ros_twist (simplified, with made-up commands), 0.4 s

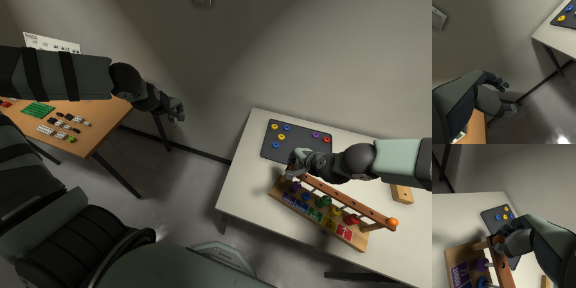R 477 -118 162, 0 0 -100, 96 28 0, 14, tips 13 26 104, 21 51 105, 6 53 105, -9 36 47. L 475 306 239, 1 0 -100, -99 -13 -1, 38, tips 13 -14 104, 20 -64 106, 5 -65 105, -8 -34 55. Base. Head 21 54. Camera 122 27 692, 54 20 -81, 35 -94 0

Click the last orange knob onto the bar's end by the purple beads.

right_twist: {linear: {x: -0.002, y: 0.000, z: 0.005}, angular: {x: 0.00, y: 0.00, z: 0.00}}
right_gripper: {position: 0.015}
right_thumb: {thumb_x: -0.005, thumb_y: -0.033, thumb_z: 0.008}
right_index: {index_x: 0.005, index_y: 0.020, index_z: 0.005}
right_middle: {middle_x: 0.000, middle_y: 0.019, middle_z: 0.007}
right_ring: {ring_x: 0.000, ring_y: 0.000, ring_z: 0.000}
left_twist: {linear: {x: 0.000, y: 0.000, z: 0.000}, angular: {x: 0.00, y: 0.00, z: 0.00}}
left_gripper: {position: 0.038}
left_thumb: {thumb_x: 0.000, thumb_y: 0.000, thumb_z: 0.000}
left_index: {index_x: 0.000, index_y: 0.000, index_z: 0.000}
left_middle: {middle_x: 0.000, middle_y: 0.000, middle_z: 0.000}
left_ring: {ring_x: 0.000, ring_y: 0.000, ring_z: 0.000}
cmd_vel: {linear: {x: 0.000, y: 0.000}, angular: {z: 0.000}}
head: {pan: 0.00, tilt: 0.00}
